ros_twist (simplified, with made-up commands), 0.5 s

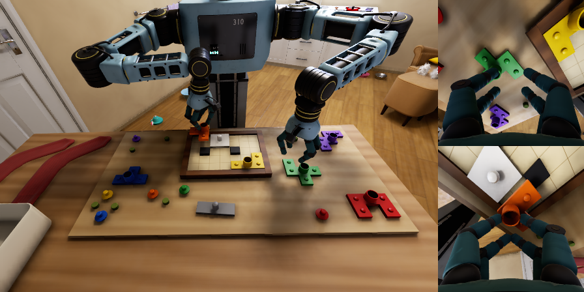R 282 -109 99, -10 -11 -99, 71 -71 1, 24, tips 19 -20 131, 19 20 131, -19 6 127, -19 -7 127. L 442 196 89, -4 2 -100, -66 -75 1, 39, tips 19 28 131, 19 -27 131, -19 -27 131, -19 27 131. Base. Camera 881 -23 522, -74 -3 -67, 0 100 -4

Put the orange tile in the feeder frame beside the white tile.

right_twist: {linear: {x: -0.001, y: 0.000, z: -0.030}, angular: {x: -0.01, y: 0.01, z: 0.00}}
right_gripper: {position: 0.009}
right_thumb: {thumb_x: 0.000, thumb_y: 0.000, thumb_z: 0.000}
right_index: {index_x: 0.000, index_y: 0.000, index_z: 0.000}
right_middle: {middle_x: 0.000, middle_y: 0.000, middle_z: 0.000}
right_ring: {ring_x: 0.000, ring_y: 0.000, ring_z: 0.000}
left_twist: {linear: {x: 0.003, y: 0.052, z: -0.032}, angular: {x: 0.00, y: -0.01, z: 1.01}}
left_gripper: {position: 0.038}
left_thumb: {thumb_x: 0.000, thumb_y: 0.000, thumb_z: 0.000}
left_index: {index_x: 0.000, index_y: 0.000, index_z: 0.000}
left_middle: {middle_x: 0.000, middle_y: 0.000, middle_z: 0.000}
left_ring: {ring_x: 0.000, ring_y: 0.000, ring_z: 0.000}
cmd_vel: {linear: {x: 0.000, y: 0.000}, angular: {z: 0.000}}
